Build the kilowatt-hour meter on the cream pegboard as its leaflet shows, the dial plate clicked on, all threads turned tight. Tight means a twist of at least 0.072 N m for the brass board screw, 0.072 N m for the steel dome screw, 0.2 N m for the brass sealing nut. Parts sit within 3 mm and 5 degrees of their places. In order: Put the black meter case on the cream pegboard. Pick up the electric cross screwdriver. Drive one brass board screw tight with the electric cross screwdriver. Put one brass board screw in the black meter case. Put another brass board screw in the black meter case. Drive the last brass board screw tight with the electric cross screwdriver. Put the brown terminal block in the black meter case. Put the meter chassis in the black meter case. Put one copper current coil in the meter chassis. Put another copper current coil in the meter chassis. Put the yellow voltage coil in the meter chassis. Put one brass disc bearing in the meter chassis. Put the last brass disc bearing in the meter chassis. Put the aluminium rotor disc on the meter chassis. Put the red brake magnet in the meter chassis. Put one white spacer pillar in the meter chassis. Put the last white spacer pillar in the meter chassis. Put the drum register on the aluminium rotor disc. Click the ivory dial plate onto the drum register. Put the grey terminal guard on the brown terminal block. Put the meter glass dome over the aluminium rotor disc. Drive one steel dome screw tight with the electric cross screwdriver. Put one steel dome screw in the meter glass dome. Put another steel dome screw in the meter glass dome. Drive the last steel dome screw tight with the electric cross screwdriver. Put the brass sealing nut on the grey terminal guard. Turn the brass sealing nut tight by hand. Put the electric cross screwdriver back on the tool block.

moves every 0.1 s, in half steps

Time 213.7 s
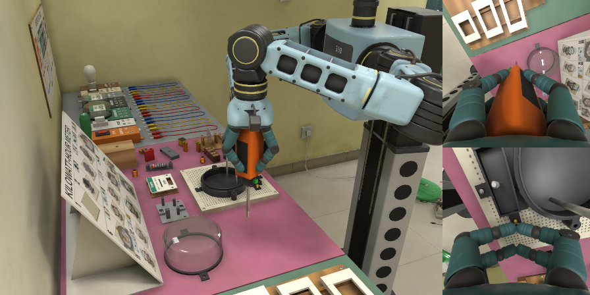C527 R515646512500600500400500491000t519493609i519508609m481506608r481494608e520571586 L513589412500600500400500498020t519518630i519482630m481483630r481517631e584556394

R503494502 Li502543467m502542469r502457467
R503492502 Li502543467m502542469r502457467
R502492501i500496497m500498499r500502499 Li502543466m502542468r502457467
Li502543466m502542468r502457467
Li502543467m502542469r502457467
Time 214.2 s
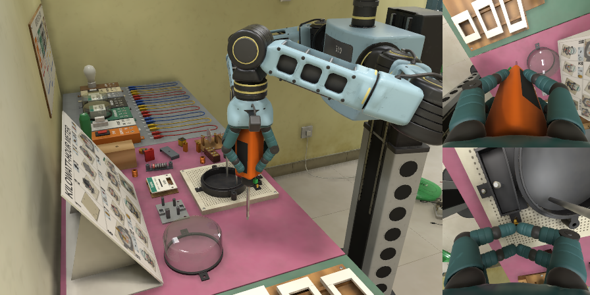C527 R515645512500600500400500491000t519493609i519508609m481506608r481494608e519571586 L513589412500600500400500498020t519518630i519482630m481483630r481517631e584556394

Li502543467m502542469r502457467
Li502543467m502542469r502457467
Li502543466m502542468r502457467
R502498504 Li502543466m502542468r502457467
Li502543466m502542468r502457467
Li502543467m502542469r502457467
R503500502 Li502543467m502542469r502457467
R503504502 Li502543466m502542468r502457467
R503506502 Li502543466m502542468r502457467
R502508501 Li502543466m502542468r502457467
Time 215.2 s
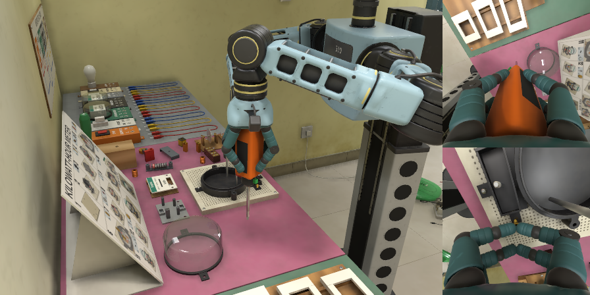C527 R515646512500600500400500491000t519493609i519508609m481506608r481494608e519571586 L513589412500600500400500498020t519518630i519482630m481483630r481517631e584556394

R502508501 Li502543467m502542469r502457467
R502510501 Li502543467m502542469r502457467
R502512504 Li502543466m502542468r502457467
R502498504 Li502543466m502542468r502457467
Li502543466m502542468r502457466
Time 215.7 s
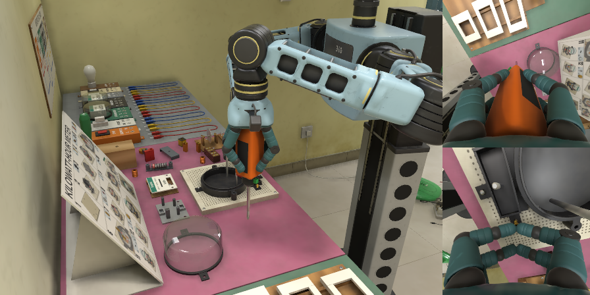C527 R515647512500600500400500491000t519493608i519508609m481506608r481494608e520571586 L514589412500600500400500498020t519518630i519482630m481483630r481517631e584556394

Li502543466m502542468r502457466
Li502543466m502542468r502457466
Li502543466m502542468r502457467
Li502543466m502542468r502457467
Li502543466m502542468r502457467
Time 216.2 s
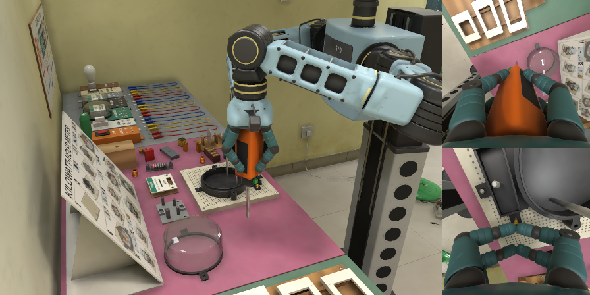C527 R515646512500600500400500491000t519492609i519508609m481506608r481494608e520571586 L513589412500600500400500498020t519518630i519482630m481483630r481517631e584556394

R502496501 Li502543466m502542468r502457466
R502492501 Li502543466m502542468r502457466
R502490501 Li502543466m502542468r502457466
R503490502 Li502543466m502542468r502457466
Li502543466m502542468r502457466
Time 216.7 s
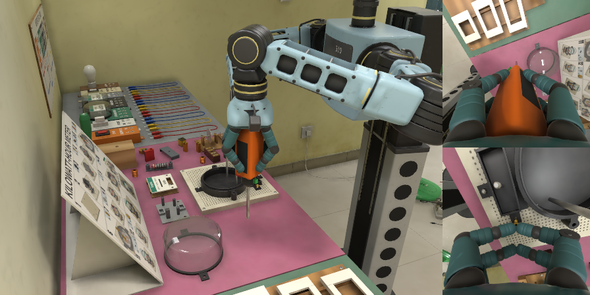C527 R515645512500600500400500491000t519492609i519508609m481506608r481494608e519571586 L513589412500600500400500498020t519518630i519482630m481483630r481517630e584556394

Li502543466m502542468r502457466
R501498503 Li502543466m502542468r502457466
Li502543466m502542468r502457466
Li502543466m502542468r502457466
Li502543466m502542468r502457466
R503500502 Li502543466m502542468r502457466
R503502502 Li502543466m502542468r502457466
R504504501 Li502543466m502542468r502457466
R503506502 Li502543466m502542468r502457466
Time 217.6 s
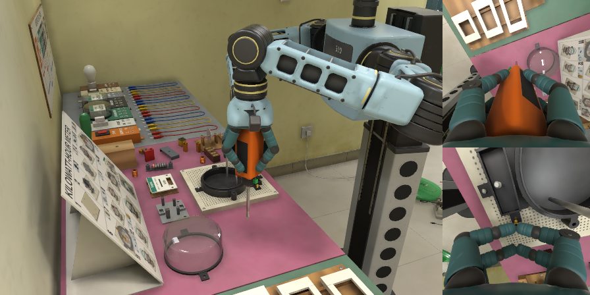C527 R515645512500600500400500491000t519492609i519508609m481506608r481494608e519571586 L513589412500600500400500498020t519518630i519482630m481483630r481517630e584556394

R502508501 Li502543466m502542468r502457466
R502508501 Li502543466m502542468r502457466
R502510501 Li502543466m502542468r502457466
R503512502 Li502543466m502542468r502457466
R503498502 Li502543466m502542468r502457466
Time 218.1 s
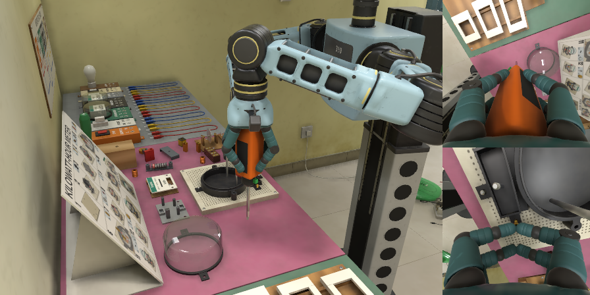C527 R515646512500600500400500491000t519492609i519508609m481506608r481494608e520571586 L513589412500600500400500498020t519518630i519482630m481483630r481517630e584556394

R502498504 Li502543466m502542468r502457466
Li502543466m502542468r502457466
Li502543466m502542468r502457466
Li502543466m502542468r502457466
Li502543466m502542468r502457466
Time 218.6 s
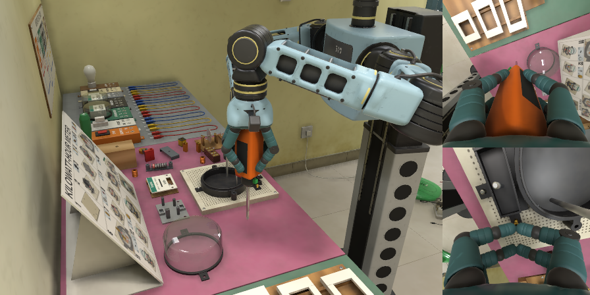C527 R515646512500600500400500491000t519492609i519508609m481506608r481494608e520571586 L513589412500600500400500498020t519518630i519482630m481483630r481517630e584556394

Li502543466m502542468r502457466
R503496502 Li502543466m502542468r502457466
R503494502 Li502543466m502542468r502457466
R503490502 Li502543466m502542468r502457466
R501490503 Li502543466m502542468r502457466
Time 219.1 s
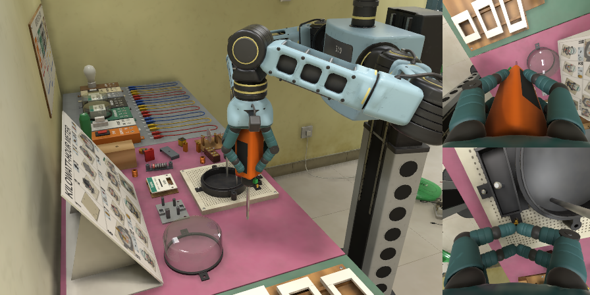C527 R516646512500600500400500491000t519492609i519508609m481506608r481494608e519571586 L513589412500600500400500498020t519518630i519482630m481483630r481517630e584556394

R501492503 Li502543466m502542468r502457466
Li502543466m502542468r502457466
Li502543466m502542468r502457466
Li502543466m502542468r502457466
Li502543466m502542468r502457466
Li502543466m502542468r502457466
Li502543466m502542468r502457466
R502500501 Li502543466m502542468r502457466
R502502501498500499500 Li502543466m502542468r502457466
R503504499 Li502543466m502542468r502457466
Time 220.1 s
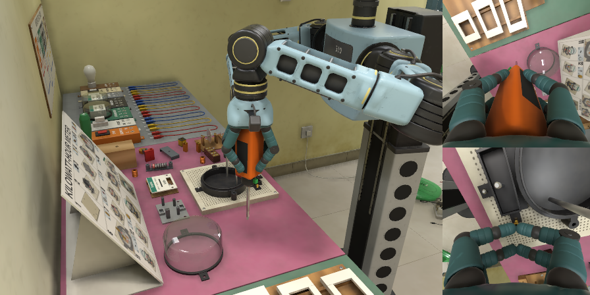C527 R515645512500600500400500491000t519492609i519508609m481506608r481494608e519571586 L513589412500600500400500498020t519518630i519482630m481483630r481517630e584556394

R503506502 Li502543466m502542468r502457466
R503508502 Li502543466m502542468r502457466
R503510502 Li502543466m502542468r502457466
R503512502 Li502543466m502542468r502457466
R503512502 Li502543466m502542468r502457466
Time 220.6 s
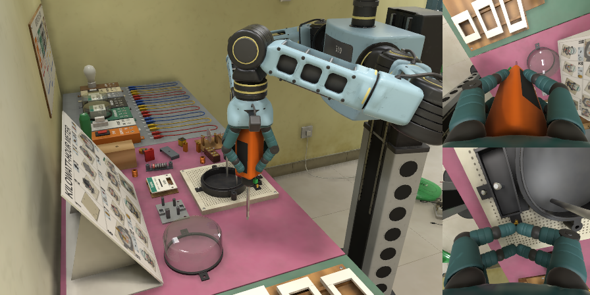C527 R516647512500600499400500491000t519492609i519508609m481506608r481494608e520571586 L513589412500600500400500498020t519518630i519482630m481483630r481517630e584556394

R502498504 Li502543466m502542468r502457466
Li502543466m502542468r502457466
Li502543466m502542468r502457466
R501498503 Li502543466m502542468r502457466
Li502543466m502542468r502457466
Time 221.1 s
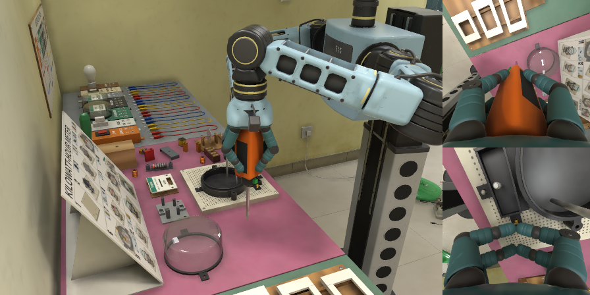C527 R515646512500600499400500491000t519492609i519508609m481506608r481494608e520571586 L513589412500600500400500498020t519518630i519482630m481483630r481517630e584556394

Li502543466m502542468r502457466
Li502543466m502542468r502457466
R502496501 Li502543466m502542468r502457466
R502492501 Li502543466m502542468r502457466
R503490502 Li502543466m502542468r502457466
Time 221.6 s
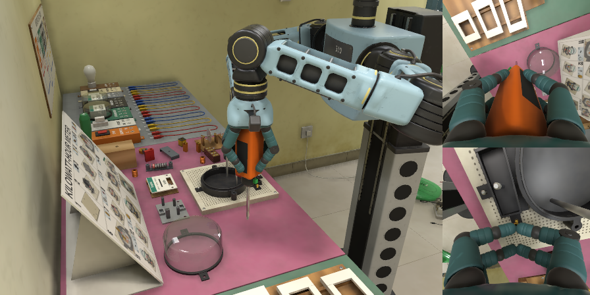C527 R515646512500600499400500491000t519492609i519508609m481506608r481494608e520571586 L513589412500600500400500498020t519518630i519482630m481483630r481517630e584556394

R503490502 Li502543466m502542468r502457466
Li502543466m502542468r502457466
Li502543466m502542468r502457466
R501498503 Li502543466m502542468r502457466
Li502543466m502542468r502457466
Li502543466m502542468r502457466
Li502543466m502542468r502457466
Li502543466m502542468r502457466
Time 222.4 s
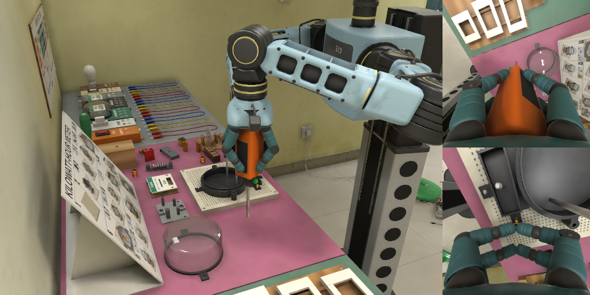C527 R516645512500600499400500491000t519492609i519508609m481506608r481494608e520571586 L513589412500600500400500498020t519518630i519482630m481483630r481517630e584556394

R504502501502500501500 Li502543466m502542468r502457466
R506504499 Li502543466m502542468r502457466
R506506499 Li502543466m502542468r502457466
R504506501 Li502543466m502542468r502457466
R503508502 Li502543466m502542468r502457466
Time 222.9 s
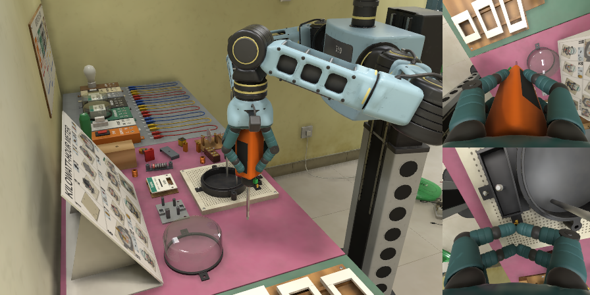C527 R516646512500600500400500491000t519492609i519508609m481506608r481494608e519571585 L513589412500600500400500498020t519518630i519482630m481483630r481517630e584556394

R503510502 Li502543466m502542468r502457466
R502512501 Li502543466m502542468r502457466
R502512501i500497499 Li502543466m502542468r502457466
R501512503 Li502543466m502542468r502457466
R502510504 Li502543466m502542468r502457466
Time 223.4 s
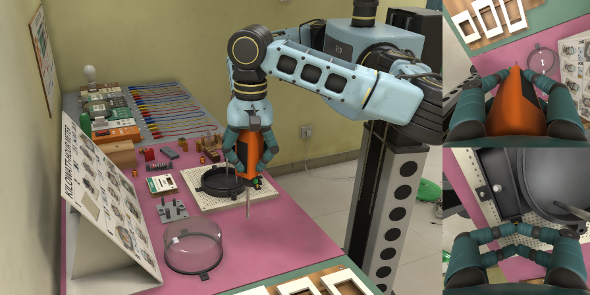C527 R516648511500600500400500491000t519492609i519508609m481506608r481494608e520572585 L513589412500600500400500498020t519518630i519482630m481483630r481517630e584556394

Li502543466m502542468r502457466
Li502543466m502542468r502457466
Li502543466m502542468r502457466
R503500502 Li502543466m502542468r502457466
Li502543466m502542468r502457466
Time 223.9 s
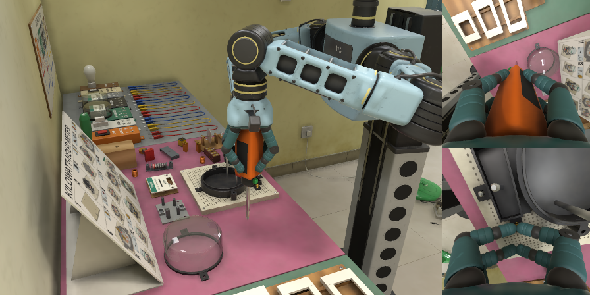C527 R516649512500600500400500491000t519493609i519508610m481506608r481494608e520573585 L513589412500600500400500498020t519518630i519482630m481483630r481517630e584556394

Ri500496497 Li502543466m502542468r502457466
Ri500496497 Li502543466m502542468r502457466
Rt500500499i500497497m500499499r500501499 Li502543466m502542468r502457466
Rt500496500i500502498m500503500r500497500 Li502543466m502542468r502457466
Rt500491501i500507499m500508501r500492501 Li502543466m502542468r502457466
Rt500491501i500508500m500509501r500491501 Li502543466m502542468r502457466
Li502543466m502542468r502457466
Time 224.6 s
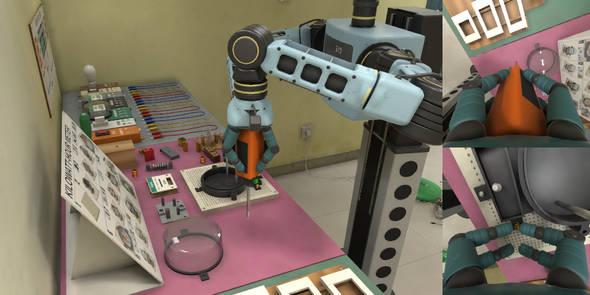C527 R516649512500600500400500491007t519488609i519512609m481511609r481489609e520573585 L513589412500600500400500498020t519518630i519482630m481483630r481517630e584556394

Rt500497500m500504500r500496500 Li502543466m502542468r502457466
Li502543466m502542468r502457466
Li502543466m502542468r502457466
L506498516i502543466m502542468r502457466
L510502538i502543466m502542468r502457466
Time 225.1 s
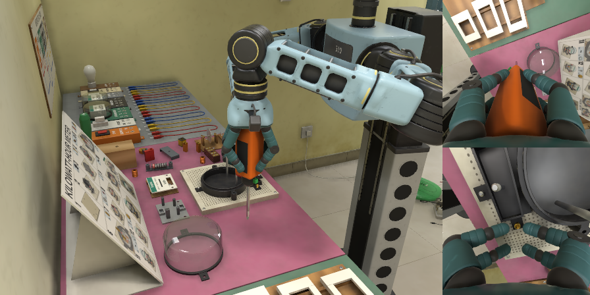C527 R516649512500600500400500491017t519484609i519516610m481516609r481484609e520573585 L514590413500600500400500498020t519518630i519482630m481483630r481517630e584556394

L516510572i502543466m502542468r502457466
L521518607i502543466m502542468r502457466
L526522638i502543466m502542468r502457466
L530526657i502543466m502542468r502457466
R501486503 L532528668i502543466m502542468r502457466
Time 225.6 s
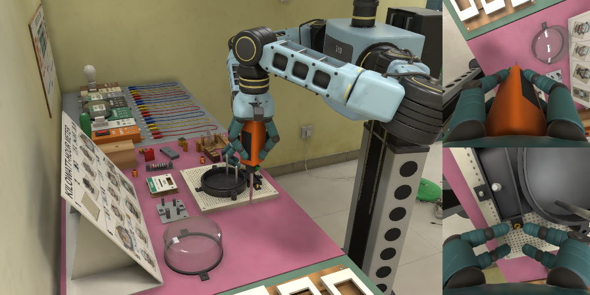C527 R516649512500600500400500491017t519484609i519516610m481516609r481484609e520573585 L517593432500600499400500498020t519518630i519482630m481483630r481517630e581556395

R501464506 L534530672i502543466m502542468r502457466e427492528
R496438527 L533532674i502543466m502542468r502457466
R491418559 L536534673i502543466m502542468r502457466
R482410597 L534538665i502543466m502542468r502457466
R475410627 L532542654i502543466m502542468r502457466
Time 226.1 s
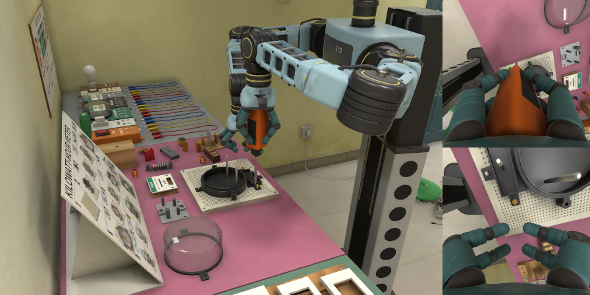C527 R514638518500600500400500491017t519483609i519516610m481516609r481484609e520567593 L522600464500600499400500498020t519518630i519482630m481483630r481517630e564555402

R471414643 L526546628i502543466m502542468r502457466
R470418652 L521548592i502543466m502542468r502457466
R471422655 L515542559i502543466m503542468r502457466
R471424658 Li502543466m503542468r502457466
R471426658 Li502543466m503542468r502457466
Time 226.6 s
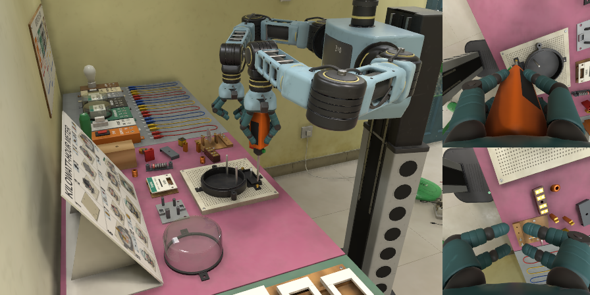C527 R507621550499600499400499490017t519483609i519517610m481516609r481484609e532559619 L526609482501600499400501498020t519518630i519482630m481483630r481517630e552558411

R470426659 L502502504502500501500i502543466m503542468r502457466
R471434655 Li502543466m503542468r502457466
R472444646 Li502543466m503542468r502457466
R477464625 Li502543466m503542468r502457466
R483488598 Li502543466m503542468r502457466
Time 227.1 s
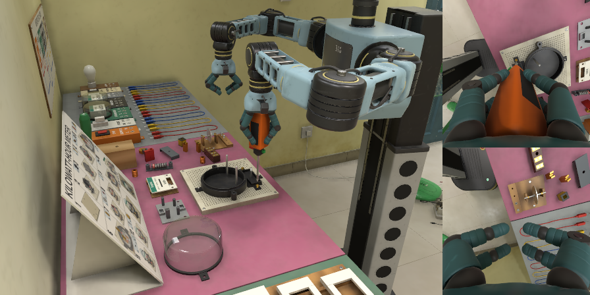C527 R501610577500600499400500490017t519483609i519517610m481516609r481484609e550558636 L525609483500600500400500498020t519518630i519482630m481483630r481517630e552558411

R490504566 Li502543466m503542468r502457466
Li502543466m503542468r502457466
Li502543466m503542468r502457466
Li502543466m503542468r502457466
Li502543466m503542469r502457467
Li502543466m503542469r502457467
Li502543466m503542468r502457466
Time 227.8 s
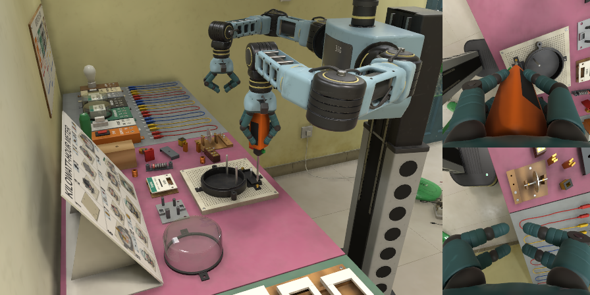C527 R500611584500600500400500491017t519483609i519517610m481516609r481484609e554558638 L525610483500600500400500498020t519518630i519482630m481483630r481517630e552558411

Li502543466m503542468r502457466
Li502543466m503542468r502457466
R502498497 L504498498i502543466m503542469r502457467
Li502543466m503542469r502457467
Li502543466m503542469r502457467
Li502543466m503542468r502457466
Li502543466m503542468r502457466
Li502543466m503542469r502457467
Li502543466m503542469r502457467
Li502543465m503542468r502457466
Li502543465m503542468r502457466
Li502543466m503542468r502457466
Li502543466m503542468r503457466
Li502543466m503542468r503457466
Li502543466m503542468r503457466
Li502543466m503542468r503457466
Li502543466m503542468r503457466
Li502543466m503542468r503457466
Li502543466m503542468r503457466
L501500498i502543466m503542468r503457466
L501504498i502543466m503542468r503457466e501496498
L501508498i502543466m503542468r503457466
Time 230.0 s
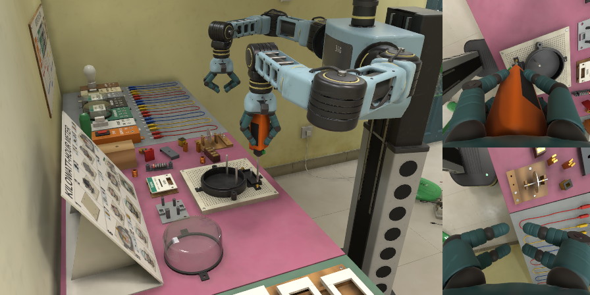C527 R500611583500600500400500491017t519483609i519517610m481516609r481484609e554558638 L525610482500600500400500498020t519518630i519482630m481483630r481517630e552558411

L503510499i502543466m503542468r503457466
L503510499i502543466m503542468r503457466
L503510499i502543466m503542468r503457466
L503510499i503543466m503542468r503457466
L503510499i503543466m503542468r503457466
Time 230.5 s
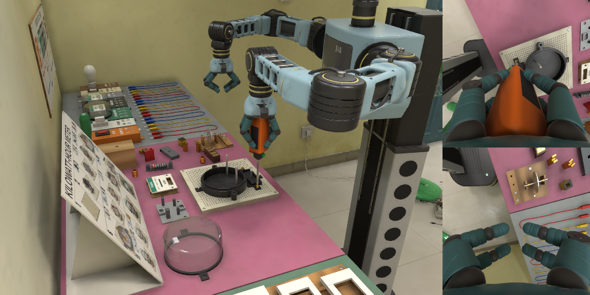C527 R500611583500600500400500491017t519483609i519517610m481516609r481484609e554558638 L525613482500600500400500498020t519518630i519482630m481483630r481517630e552558411

L503510499i503543466m503542468r503457466
L503510499i503543466m503543468r503457466
L501498498i503543466m503542468r503457466
Li503543466m503542468r503457466
Li503543466m503542468r503457466
